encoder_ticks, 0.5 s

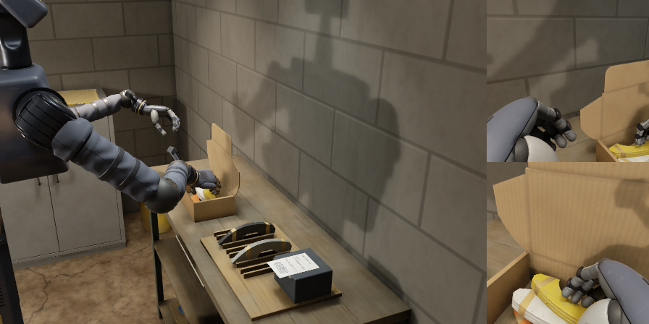R joints 47 13 -78 77 5 -40 99, 596 93 62, 15 54 -83, 99 -6 14, 44, tips 15 17 124, 21 76 125, 4 77 125, -12 78 122, -28 79 109. L joints 21 46 -3 78 102 -63 -24, 580 347 217, 8 -67 -74, -92 24 -32, 26, tips 15 -26 124, 21 -67 126, 4 -67 125, -12 -68 122, -28 -70 109. Torso joints 762. Base. Camera -76 -1377 809, 46 81 -37, 87 -50 0
2578,2197,1161,2920,2101,1588,3171,44,15,17,124,21,76,125,4,77,125,-12,78,122,-28,79,109,2287,2576,2012,2933,3209,1332,1777,26,15,-26,124,21,-67,126,4,-67,125,-12,-68,122,-28,-70,109,762,0,0,2048

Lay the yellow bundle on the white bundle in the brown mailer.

2572,2203,1159,2945,2112,1570,3166,44,15,17,124,21,76,125,4,77,125,-12,75,121,-28,79,109,2289,2575,2011,2931,3208,1331,1777,26,15,-26,125,21,-67,125,4,-66,125,-12,-68,122,-28,-70,109,762,0,0,2048
